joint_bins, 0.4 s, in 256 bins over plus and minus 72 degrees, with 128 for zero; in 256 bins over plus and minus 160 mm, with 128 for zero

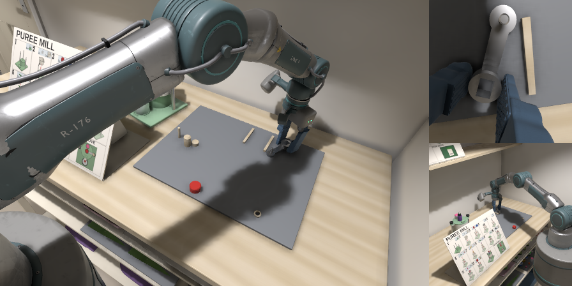R joints 17 68 50 2 61 5, 747 -206 20, 2 3 -100, 38 93 3, 32. Torso joints 234. Base. Camera 113 -322 546, 64 36 -68, 54 -84 6

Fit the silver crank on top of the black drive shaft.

128 127 128 128 128 128 64 128 128 128 128
